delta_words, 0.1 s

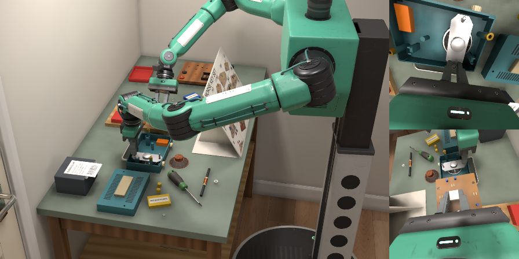R -137 1114 1824, -14 71 -69, -98 0 21, 23. L -226 1195 1664, 0 100 0, -21 0 -98, 13. Base. Camera 1245, 0 55 83, 100 0 0

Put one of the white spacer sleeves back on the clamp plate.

R right 0 tipaway 0 close 23 L down 6 tipaway 0 close 13 B500500500
